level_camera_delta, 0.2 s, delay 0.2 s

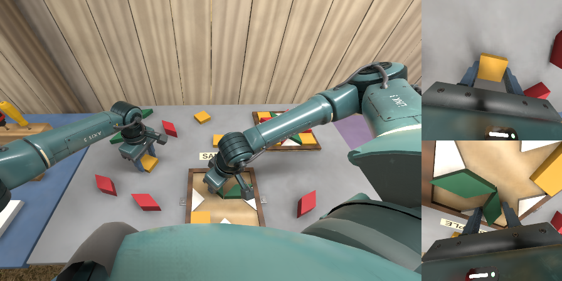R 22 512 282, -15 98 15, -69 1 -72, 47. L -221 522 372, -1 100 0, -41 0 -91, 53. Base. Head -26 48. Camera 542, 0 74 67, 100 0 0

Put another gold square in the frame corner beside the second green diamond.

R502479500 L502482499500499500490 B500500500
